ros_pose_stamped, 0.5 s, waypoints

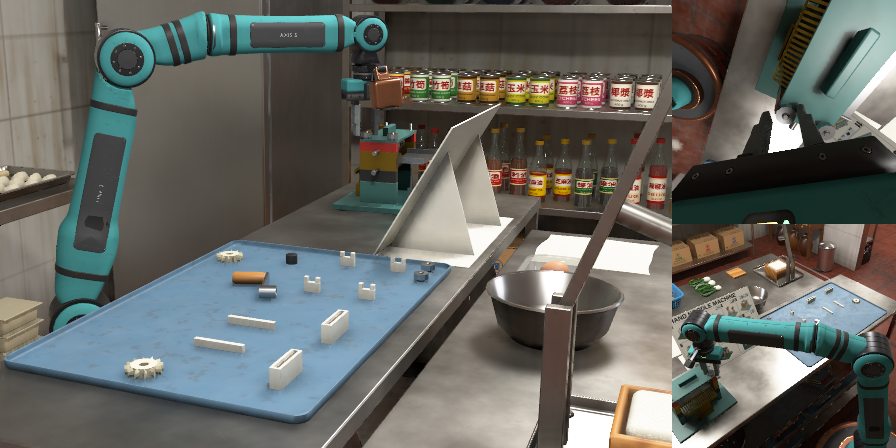R 542 475 191, 0 0 -100, 69 72 0, 35. Base. Camera 1422 -1435 495, -43 87 -25, 89 45 0
pose: {position: {x: 0.5421, y: 0.4754, z: 0.1911}, orientation: {x: -0.374, y: -0.927, z: -0.001, w: 0.003}}
gripper: {position: 0.0349}
base: {forward: 0.0000, left: 0.0000, turn_left: 0.000}

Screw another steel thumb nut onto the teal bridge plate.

pose: {position: {x: 0.5419, y: 0.4734, z: 0.2119}, orientation: {x: -0.366, y: -0.931, z: 0.002, w: 0.003}}
base: {forward: 0.0001, left: 0.0000, turn_left: 0.001}
